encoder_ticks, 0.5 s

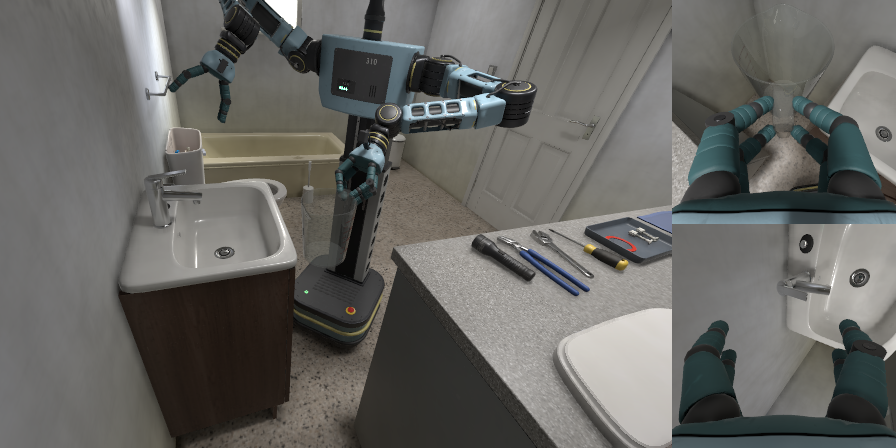R joints -32 134 37 117 -96 66 102, 529 -282 481, 51 -27 -82, -60 57 -56, 112, tips 19 -66 131, 19 66 131, -19 66 131, -19 -66 131. L joints 88 57 -105 126 -151 61 -9, 538 164 355, 75 -9 -65, -13 -99 -1, 16, tips 19 15 131, 19 -17 131, -19 -17 131, -19 16 131. Torso joints 806. Camera 1171 380 695, -79 -30 -54, -41 90 11
1683,3573,2467,3375,959,2804,3206,112,19,-66,131,19,66,131,-19,66,131,-19,-66,131,3046,2698,857,3478,328,2748,1945,16,19,15,131,19,-17,131,-19,-17,131,-19,16,131,806

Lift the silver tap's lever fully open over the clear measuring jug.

1640,3554,2395,3387,699,2667,3145,112,19,-66,131,19,66,131,-19,66,131,-19,-66,131,3007,2520,841,3438,284,2686,1917,1,19,-1,124,19,7,119,-19,7,120,-19,-7,120,806
